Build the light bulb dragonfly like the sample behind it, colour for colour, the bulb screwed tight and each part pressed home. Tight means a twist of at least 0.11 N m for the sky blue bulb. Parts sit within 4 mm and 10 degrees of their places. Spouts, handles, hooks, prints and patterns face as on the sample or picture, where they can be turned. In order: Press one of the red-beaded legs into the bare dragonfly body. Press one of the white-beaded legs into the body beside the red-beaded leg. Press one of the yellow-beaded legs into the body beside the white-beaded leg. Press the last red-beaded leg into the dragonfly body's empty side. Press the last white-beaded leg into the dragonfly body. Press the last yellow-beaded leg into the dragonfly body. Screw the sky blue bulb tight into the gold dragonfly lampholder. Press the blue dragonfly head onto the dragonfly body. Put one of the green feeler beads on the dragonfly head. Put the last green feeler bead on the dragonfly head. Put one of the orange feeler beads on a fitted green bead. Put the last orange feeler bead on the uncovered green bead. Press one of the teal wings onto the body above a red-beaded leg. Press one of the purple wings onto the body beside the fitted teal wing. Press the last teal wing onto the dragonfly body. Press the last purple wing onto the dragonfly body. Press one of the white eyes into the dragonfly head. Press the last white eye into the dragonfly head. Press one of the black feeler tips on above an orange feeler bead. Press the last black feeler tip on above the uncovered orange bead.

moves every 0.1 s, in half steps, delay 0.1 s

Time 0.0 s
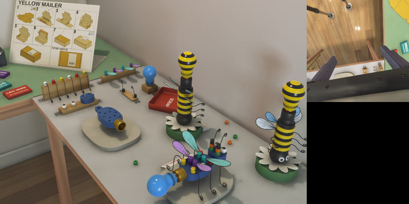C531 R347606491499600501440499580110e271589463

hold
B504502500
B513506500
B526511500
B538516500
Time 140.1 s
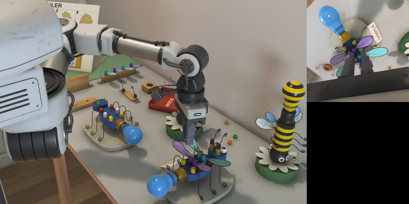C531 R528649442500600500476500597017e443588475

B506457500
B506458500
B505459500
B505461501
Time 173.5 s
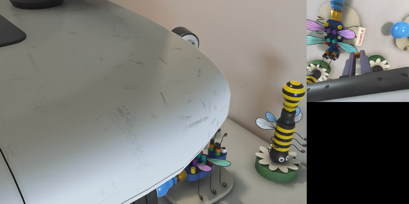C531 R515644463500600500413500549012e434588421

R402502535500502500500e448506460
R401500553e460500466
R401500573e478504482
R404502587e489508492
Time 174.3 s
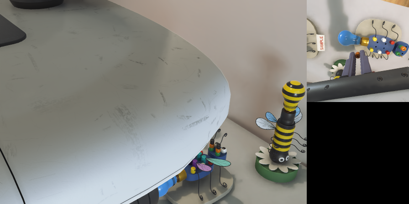C531 R475644497500600499414501550012e430591418

R423518618e573514557
R437536600e578520554
R452542577
R469538552
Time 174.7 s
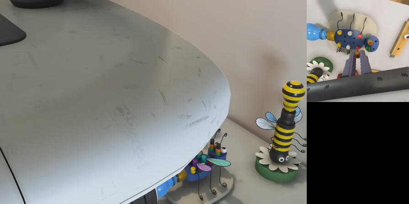C531 R461649518500600499414501550012e445595429

R486528526501502502500
R496514511
R500504504
hold
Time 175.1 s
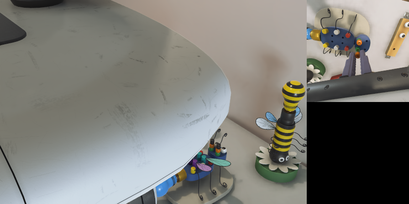C531 R459653522500600500414500551012e450597432

hold
hold
R504502500
R504506500
R503510501
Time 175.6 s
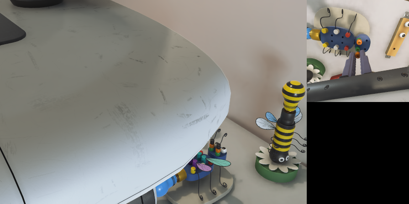C531 R459654522500600500414500551012e451598432

R500512500
R500512500
R500508500
hold
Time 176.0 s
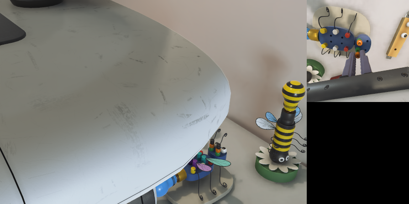C531 R459656522500600500414500551012e451599432

hold
hold
R500506500
R500512500
R500518500
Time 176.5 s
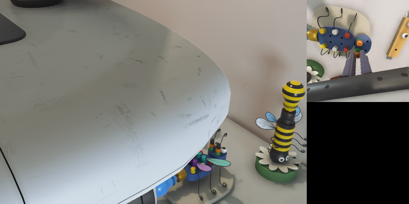C531 R459657522500600500414500551012e451600432

R500516500
R500512500
R500508500
R500506500
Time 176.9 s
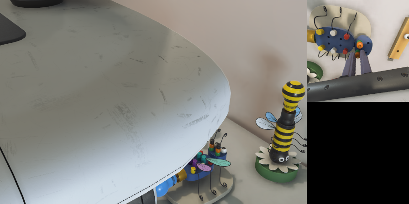C531 R459660522500600500414500551012e450601432

hold
hold
R500502500502500499510
R500502500502500499505
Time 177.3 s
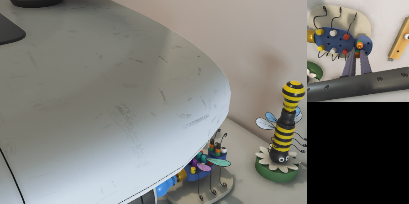C531 R459660522500600500414500551012e450601431

hold
hold
hold
R500490500
